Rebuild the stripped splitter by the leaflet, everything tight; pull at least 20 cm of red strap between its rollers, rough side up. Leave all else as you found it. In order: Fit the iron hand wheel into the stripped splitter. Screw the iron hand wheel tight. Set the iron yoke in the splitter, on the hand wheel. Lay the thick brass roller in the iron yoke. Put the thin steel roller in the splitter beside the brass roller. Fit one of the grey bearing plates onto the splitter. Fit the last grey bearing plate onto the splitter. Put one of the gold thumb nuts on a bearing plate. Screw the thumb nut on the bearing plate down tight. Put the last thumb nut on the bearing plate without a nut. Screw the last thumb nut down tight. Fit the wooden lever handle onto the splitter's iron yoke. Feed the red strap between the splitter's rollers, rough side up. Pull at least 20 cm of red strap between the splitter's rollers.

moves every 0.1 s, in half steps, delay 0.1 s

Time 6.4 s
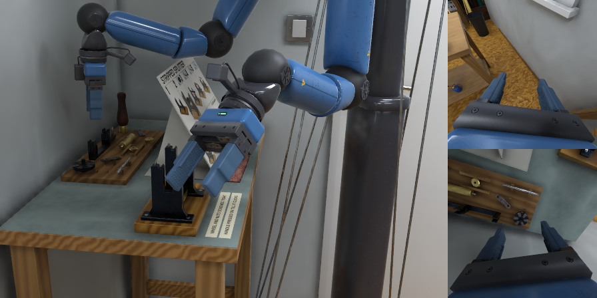C518 R420586574495600497534499406075e496542606 L489571423451557434430518569066e564556524

hold
R500500500
R500500500501500502500
hold
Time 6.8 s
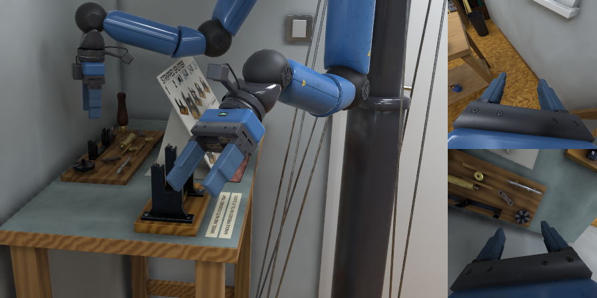C518 R419586574494600497538500408075e495542606 L490571422451557434430518569066e565556524

hold
hold
R498516499501498498500
R493534498501494498500
R487558497501490498500
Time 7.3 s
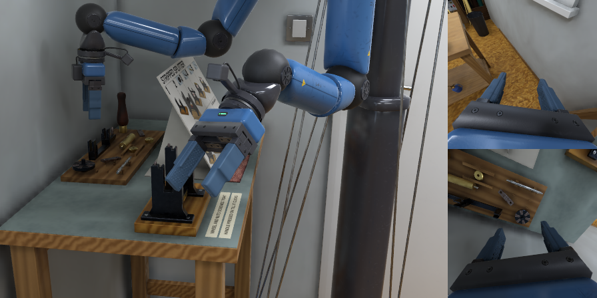C518 R419587574494600498539500408075e495542606 L490571422451557434430518569066e564556524

R482578497503488495500
R482586495503488495500
R479584493501486498500
R482578495501488498500
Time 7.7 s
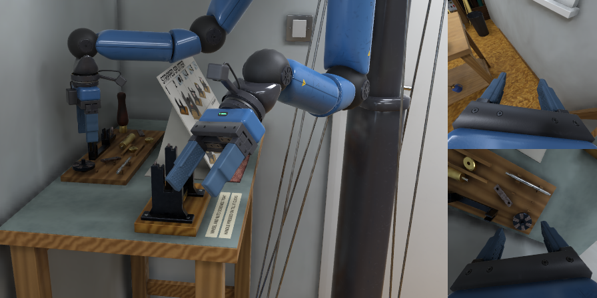C518 R415603574498600499547500412075e490539604 L490571422451557434430518569066e565556524

R484570496501490498500
R491554498501492498500
R496536499
R499520498
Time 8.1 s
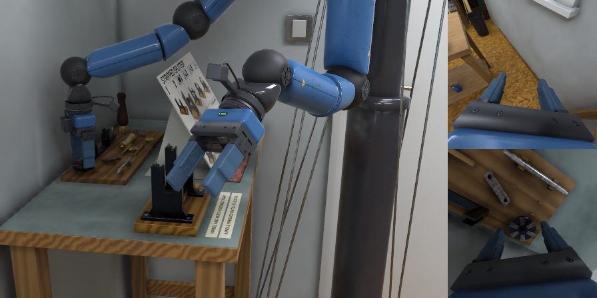C518 R412619573501600501554500416075e480529600 L490571422451557434430518569066e564556524

R500506500
R500500500
R500500500500500500460
R500500500500500500460
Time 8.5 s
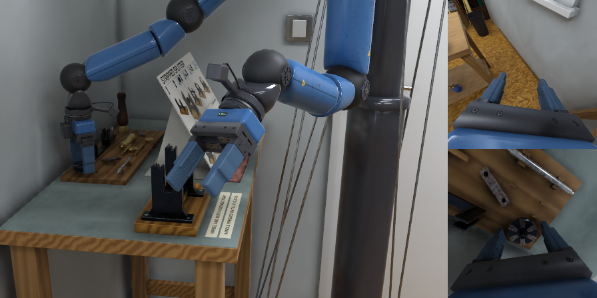C518 R412622573501600501554500416075e477526599 L490571422451557434430518569066e564556524

R500498500500500500460
hold
hold
R502500499500500500460
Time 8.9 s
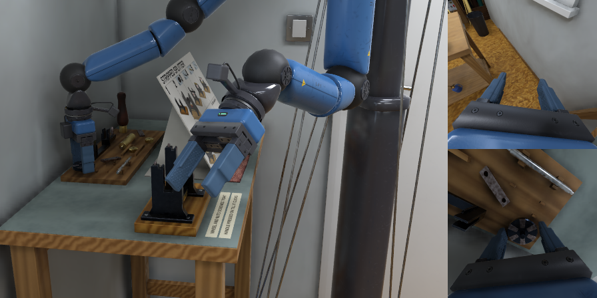C518 R412622572501600501554500416059e477525599 L490571422451557434430518569066e565556524

R500500500500500500490
R500500500500500500490
R500500500500500500490
hold
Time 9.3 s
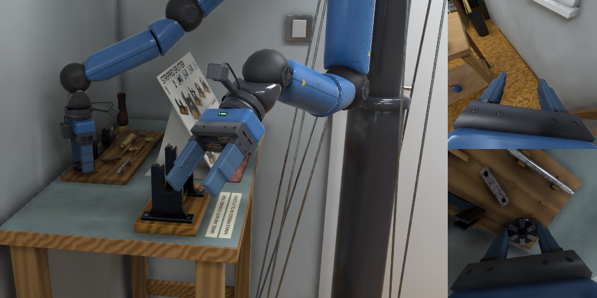C518 R412622572501600501554500416056e477525599 L490571422451557434430518569066e564556524

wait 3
R500478500
R500450500
R500424500
R502406501
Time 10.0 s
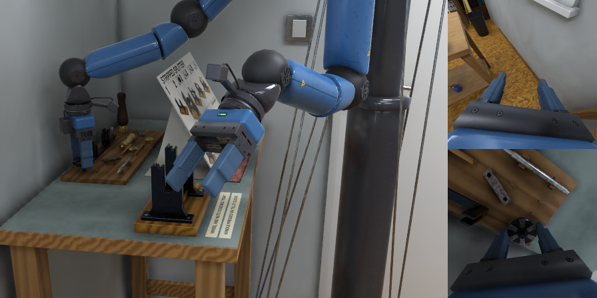C518 R412617572501600501554500416056e481530601 L489571422451557434430518569066e564556524

R502396501
R500394500
R499394498
R500398494
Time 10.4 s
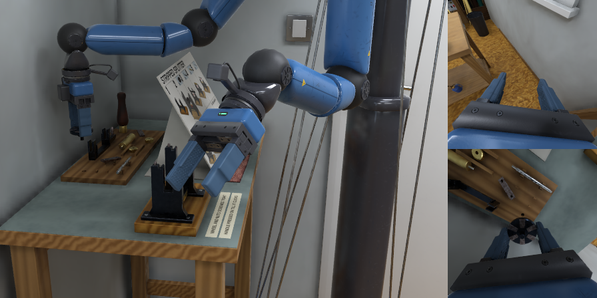C518 R412595573500600500554500416056e486535603 L490571422451557434430518569066e564556524

R505412480
R509430466
R517450448
R524470429
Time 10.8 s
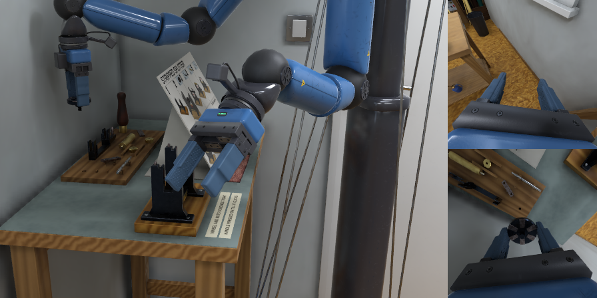C518 R413576569501600501554500416056e485533600 L489571422451557434430518569066e564556524

R529488417500496500500
R532500412498490501500
R534506420498482501500
R537504432500470500500
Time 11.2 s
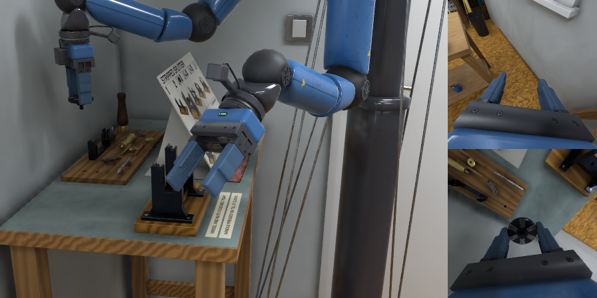C518 R419573551501600501557500418056e486530592 L490571422451557434430518569066e565556524

R539502446500456500500
R540502458500446500500
R541502470500436500500
R542500478498428501500
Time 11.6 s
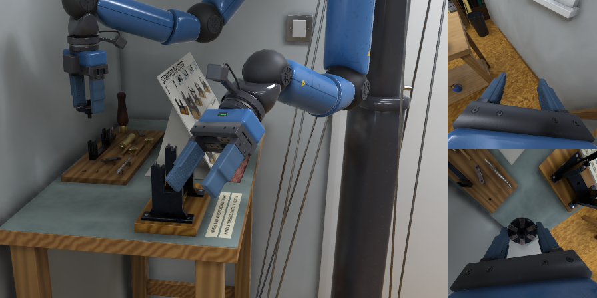C518 R428574538500600501580500440056e490530586 L489571422451557434430518569066e564556524

R545502481500422500500
R545502481500422500500
R543502482499422498500
R543502482500422500500
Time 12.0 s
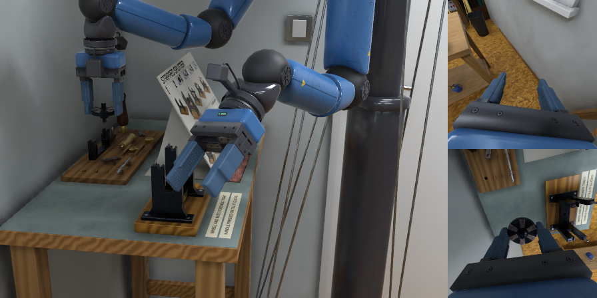C518 R437575534500600501600500494056e496534585 L490571422451557434430518569066e564556524

R545502481500422500500
R541502482500428500500
R524500489500456500500
hold
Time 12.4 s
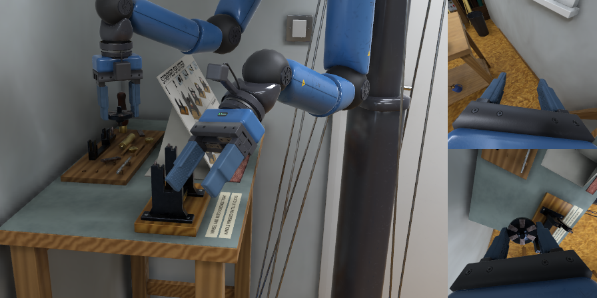C518 R446576529499600500587500550056e501537585 L490571422451557434430518569066e564556524

R500498500500498500500
hold
R502498499500494500500
R519498493500466500500
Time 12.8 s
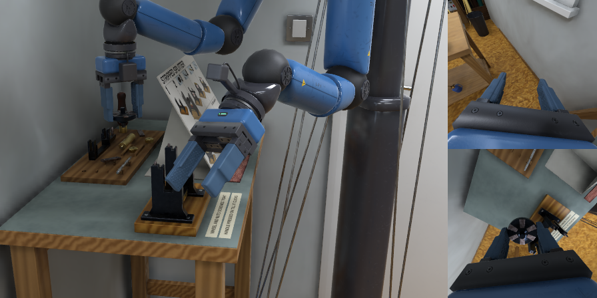C518 R447576529499600500583500556056e501537585 L490571422451557434430518569066e564556524

R537500485500438500500
R545502481500424500500
R544502479500422500500
R544500479500422500500
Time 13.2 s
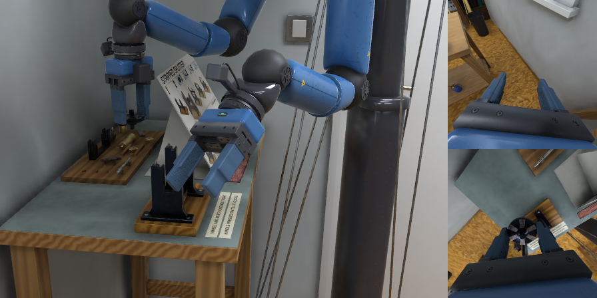C518 R454576526499600500554500584056e505539584 L490571422451557434430518569066e564556524

R543502482500422500500
R543502482500422500500
R543502482500424500500
R545502481500424500500
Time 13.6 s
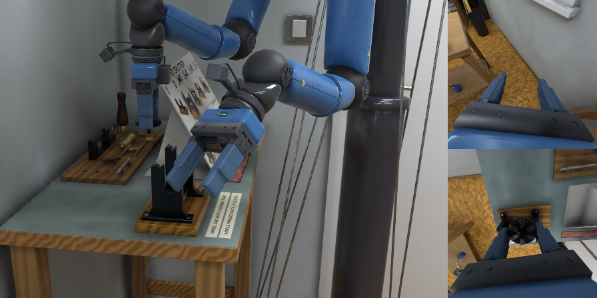C518 R463577522499600500497500600056e510540584 L490571422451557434430518569066e565556524

R543506482499426498500
R535518484499436498500
R530536488500446500500
R521554492500462500500
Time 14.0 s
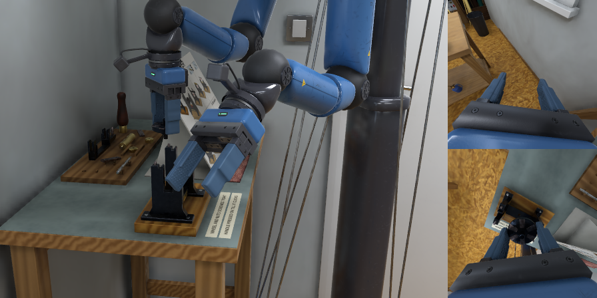C518 R472580518500600500445500584056e514542583 L490571422451557434430518569066e564556524

R513570494498476501500
R507582496498488501500
R504586499500496500500
R501564502
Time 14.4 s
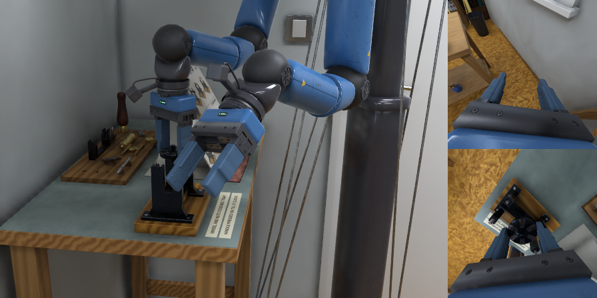C518 R476595516500600500429500570056e516543585 L490571422451557434430518569066e564556524

R500538500
R500516500
R500504500
hold
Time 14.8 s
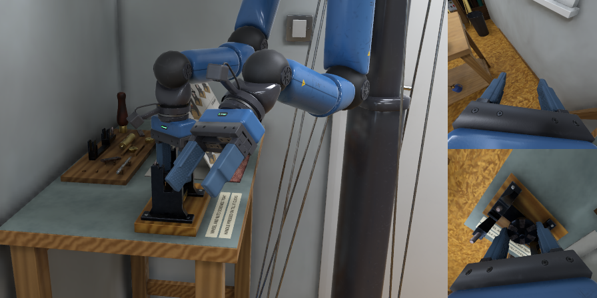C518 R476605516500600500429500570056e517544585 L490571422451557434430518569066e564556524

hold
hold
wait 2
R501506502
R502512501
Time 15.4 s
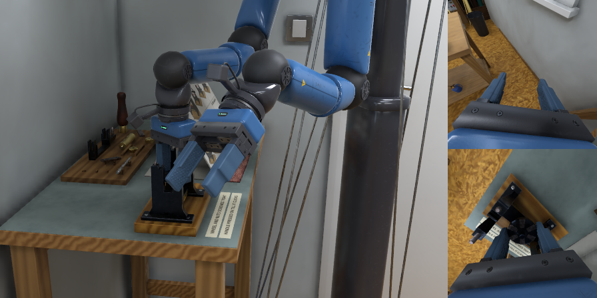C518 R476606516500600500429500570056e516544585 L490571422451557434430518569066e564556524

R503516503
R502514501499500502500
R502514501
R502514501
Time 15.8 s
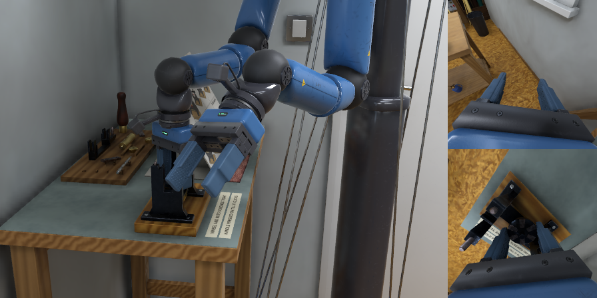C518 R476609517499600499429500570056e517544586 L490571422451557434430518569066e564556524

R501508502
hold
hold
hold
R500500500501506498500
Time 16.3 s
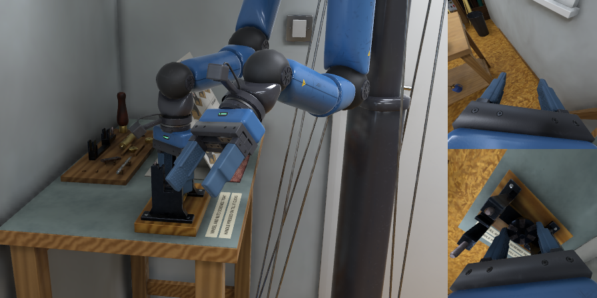C518 R476611517499600499429500570056e517544586 L490571422451557434430518569066e565556524

R500500500501546498500
R500500500500588500500
R500500500500604500500
R500500500500608500500
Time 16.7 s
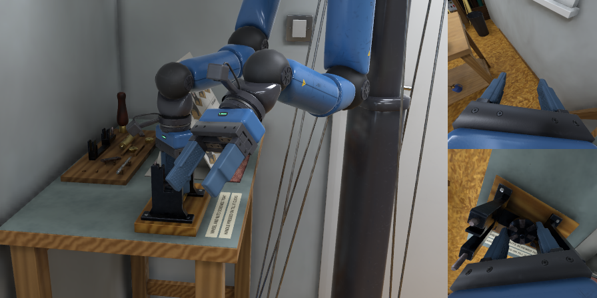C518 R476611517500600500457500590056e517544585 L490571422451557434430518569066e565556524

R500500500500610500500
R499500498500608500500
R499500498500608500500
R499500498500608500500
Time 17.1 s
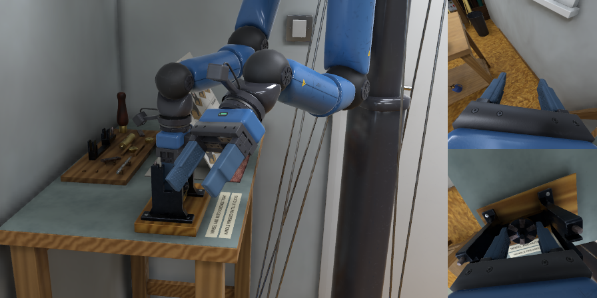C518 R476611517500600500538500593056e517544585 L490571422451557434430518569066e564556524

R499500498500608500500
R499500498500608500500
R498500499500610500500
R498500501500610500500
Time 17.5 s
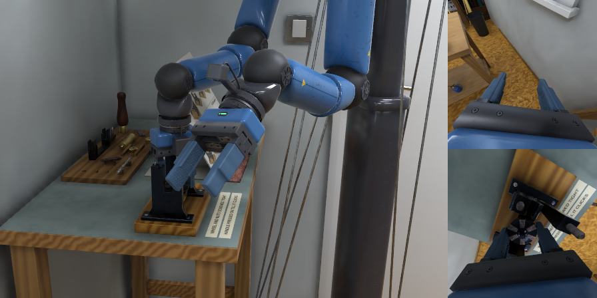C518 R476611516500600500594500535056e516543585 L490571423451557434430518569066e564556524

R498500501500608500500
R498500501500608500500
R498500501500608500500
R498500501500610500500
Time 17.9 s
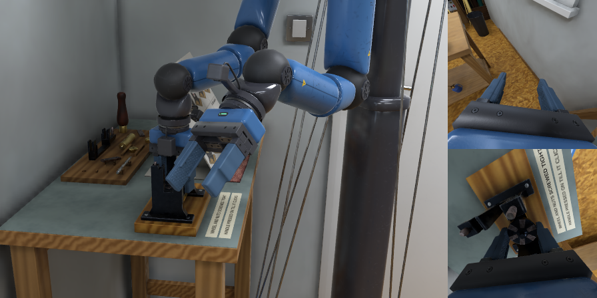C518 R476611516500600500589500454056e516543585 L490571422451557434430518569066e565556524

R498500501500608500500
R498500501500608500500
R498500501500610500500
R498500501500608500500
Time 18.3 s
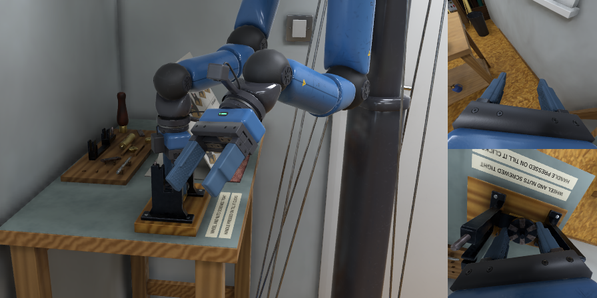C518 R476611517501600500525500403056e516543585 L490571422451557434430518569066e565556524

R499500502500608500500
R499500502500608500500
R501500502500608500500
R501500502500610500500
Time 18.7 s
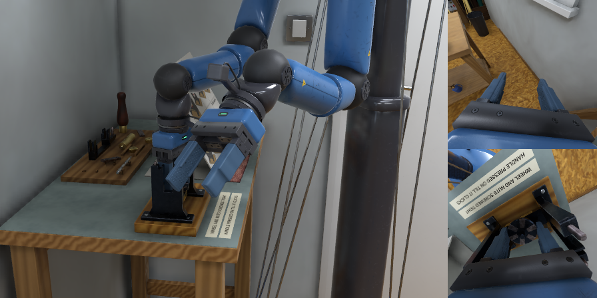C518 R476612517500600500445500416056e516543585 L490571422451557434430518569066e565556524

R501500502500610500500
R501500502500608500500
R501500502500608500500
R501500502500602500500
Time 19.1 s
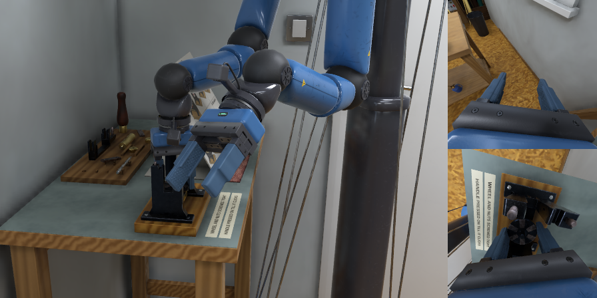C518 R476612517500600499401500484056e517544586 L490571422451557434430518569066e564556524

R501500502500562500500
R500500500500520500500
hold
hold
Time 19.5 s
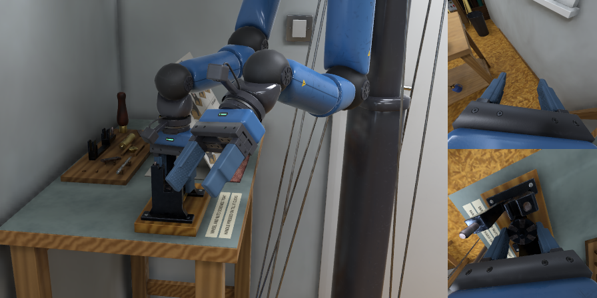C518 R476612517500600500405500532056e517544586 L490571422451557434430518569066e564556524

R501500502500500500510
R501500502500500500509
hold
R500500500
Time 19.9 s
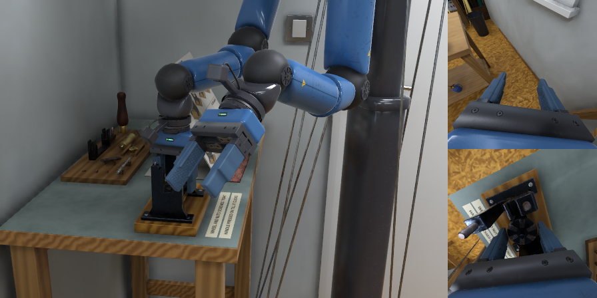C518 R476612517500600500405500532066e517544586 L490571422451557434430518569066e564556524

R500500500500492500500
R500500500500454500500
R499500498500414500500
R499498498500396500500
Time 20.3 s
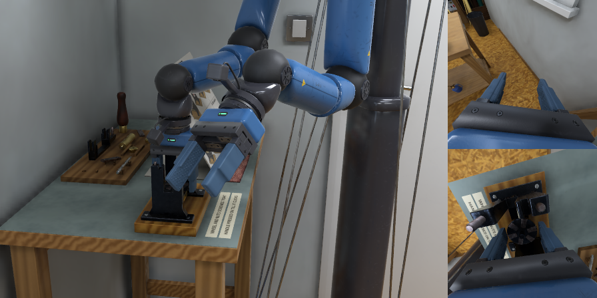C518 R476612517500600500400500508065e517544586 L490571422451557434430518569066e564556524

R500498500500392500500
R500500500500390500500
R500500500500390500500
R500498500500392500500
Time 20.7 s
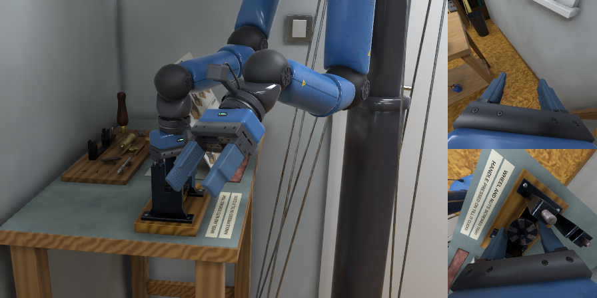C518 R476612517500600500427500432065e516544585 L490571422451557434430518569066e564556524

R500500500500392500500
R500500500500392500500
R500500500500392500500
R500498500500392500500
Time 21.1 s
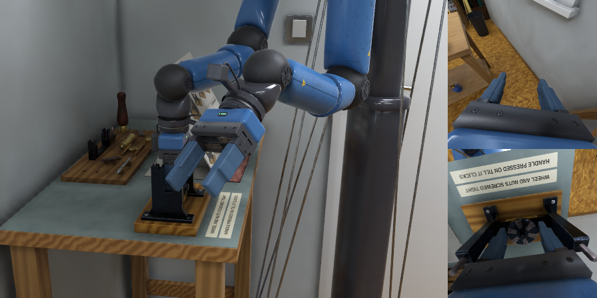C518 R476612517500600500500500400065e516543585 L490571422451557434430518569066e564556524

R500498500500390500500
R500500500500390500500
R500500500500392500500
R500500500500392500500
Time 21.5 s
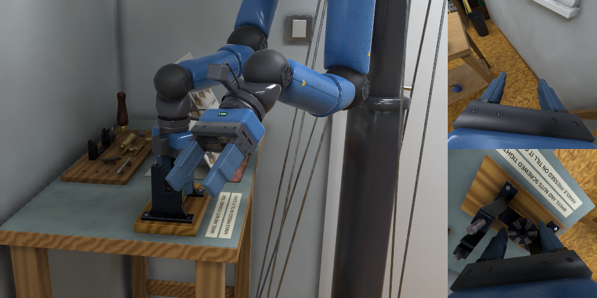C518 R476612517500600500575500433065e516543585 L490571422451557434430518569066e564556524

R501500502500392500500
R501500502500392500500
R500500500500392500500
R500500500500390500500
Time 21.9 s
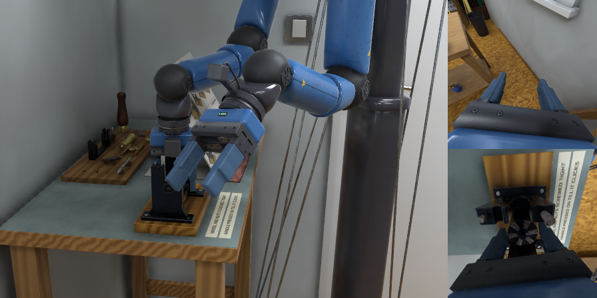C518 R476612517500600500599500510065e516543585 L490571422451557434430518569066e564556524

R502498499500390500500
R502500499500392500500
R500500500500392500500
R500500500500390500500
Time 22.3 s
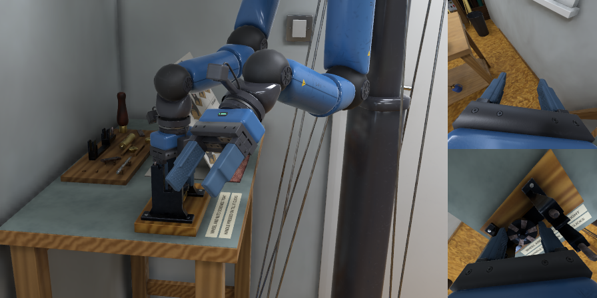C518 R476612517500600500559500581065e516543585 L490571422451557434430518569066e564556524

R500498500498392501500
R500498500498392501500
R501500502500392500500
R500500500500390500500
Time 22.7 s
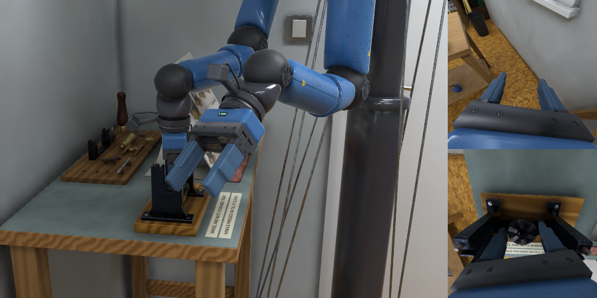C518 R476612517500600500480500598065e516543585 L490571422451557434430518569066e564556524

R500500500500398500500
R500500500500438500500
hold
hold
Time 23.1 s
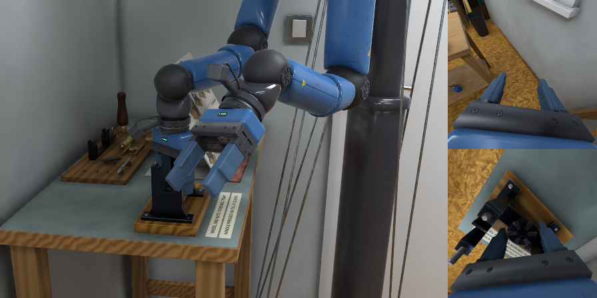C518 R476612517500600500429500570065e516543585 L490571422451557434430518569066e564556524

R500498500500500500500
hold
R500500500500500500460
R500500500500500500460
R501500502500500500460
hold
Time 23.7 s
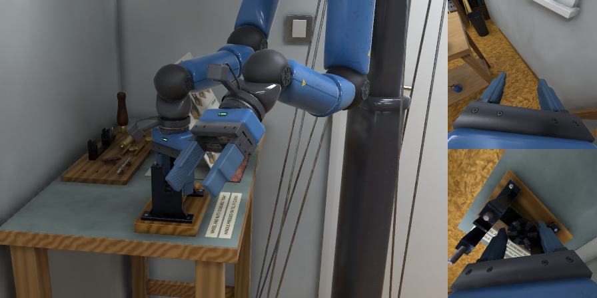C518 R476612517500600500429500570064e516543585 L490571422451557434430518569066e564556524

R501500502500500500490
R501500502500500500490
R501500502500508500490
R501500502500546500500
